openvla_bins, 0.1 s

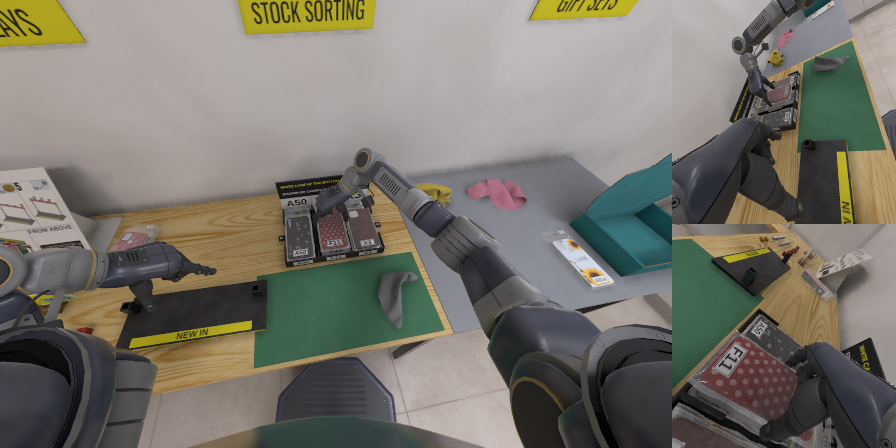R -19 -9 744, 0 60 80, -99 14 -11, 60, tips 15 -4 125, 15 95 126, 6 45 63, -10 42 56, -22 42 51. L -304 126 453, 0 60 80, -77 51 -38, 71, tips 15 13 123, 15 -104 124, 6 -44 74, -10 -41 66, -21 -39 59. Base. Head 0 53. Camera 655, 0 -60 -80

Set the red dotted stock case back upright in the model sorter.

128 132 134 128 128 128 117 128 128 128 128 128 128 128 128 128 128 128 128 128 128 128 128 128 128 128 128 128 189 128 128 128 128 128 128 128 128 128 128 128 128 128 128 128 128 128 128 128 128
